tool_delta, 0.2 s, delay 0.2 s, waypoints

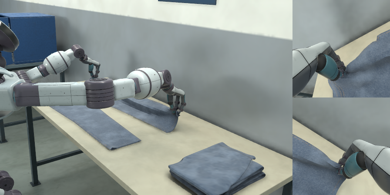R 186 632 1659, 8 100 5, 80 -9 59, 0, tips 22 44 154, 30 65 156, 6 64 154. L -377 642 2356, 6 100 6, -70 8 -70, 0, tips 21 -45 154, 31 -62 155, 6 -62 154. Base. Camera 733, 1 32 95, 100 -3 0

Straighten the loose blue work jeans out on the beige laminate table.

R499499496500500500500t504536484i498474488m501490495 L499500497500500500500t505465484i498523489m500509495 B500500500
